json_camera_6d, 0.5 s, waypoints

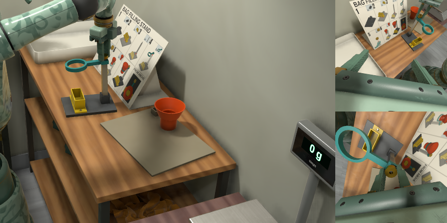R -228 -201 1810, -5 84 53, 44 -46 77, 29. L -515 -461 1993, 67 73 13, -39 50 -77, 110. Camera 1003, 8 -85 -52
{"right": {"position": [-0.228, -0.201, 1.810], "rotation": [-0.898, -0.274, 0.345, 0.438, -0.461, 0.772], "gripper": 0.029}, "left": {"position": [-0.515, -0.461, 1.993], "rotation": [0.627, -0.472, -0.620, -0.391, 0.497, -0.775], "gripper": 0.110}}

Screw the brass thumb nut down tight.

{"right": {"position": [-0.229, -0.202, 1.809], "rotation": [-0.907, -0.265, 0.327, 0.417, -0.466, 0.780], "gripper": 0.041}, "left": {"position": [-0.515, -0.461, 1.992], "rotation": [0.627, -0.472, -0.620, -0.391, 0.498, -0.774], "gripper": 0.110}}
